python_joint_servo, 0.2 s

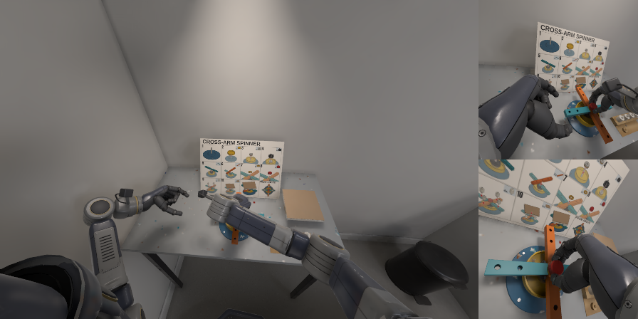R joints -13 48 -65 73 5 -96 91, 482 89 91, 1 2 -100, 93 -36 0, 22, tips 11 30 124, 25 66 125, 6 69 125, -10 43 56, -22 41 51. L joints 78 16 -36 100 71 -93 1, 425 283 193, 8 -80 -59, -100 -10 0, 41, tips 15 -8 125, 15 -85 126, 6 -43 74, -10 -41 66, -21 -39 60. Torso joints 660. Base. Camera 117 16 710, 75 12 -65, 16 -99 0
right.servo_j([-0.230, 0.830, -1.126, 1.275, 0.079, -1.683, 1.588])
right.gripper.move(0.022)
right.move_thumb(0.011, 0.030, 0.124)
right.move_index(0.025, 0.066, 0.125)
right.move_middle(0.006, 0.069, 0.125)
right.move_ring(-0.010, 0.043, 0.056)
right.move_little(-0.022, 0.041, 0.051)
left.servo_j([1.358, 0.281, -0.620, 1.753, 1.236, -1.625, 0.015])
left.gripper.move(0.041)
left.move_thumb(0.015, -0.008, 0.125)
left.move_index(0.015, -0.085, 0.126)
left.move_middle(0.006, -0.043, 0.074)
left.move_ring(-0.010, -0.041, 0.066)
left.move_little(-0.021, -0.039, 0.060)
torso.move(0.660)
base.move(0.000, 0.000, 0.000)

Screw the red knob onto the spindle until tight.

right.servo_j([-0.335, 0.858, -1.041, 1.164, 0.068, -1.792, 1.758])
right.gripper.move(0.005)
right.move_thumb(0.024, 0.058, 0.113)
right.move_index(0.022, 0.051, 0.120)
right.move_middle(0.006, 0.057, 0.120)
left.servo_j([1.359, 0.278, -0.620, 1.758, 1.235, -1.626, 0.016])
left.move_thumb(0.015, -0.009, 0.125)
left.move_ring(-0.010, -0.040, 0.066)
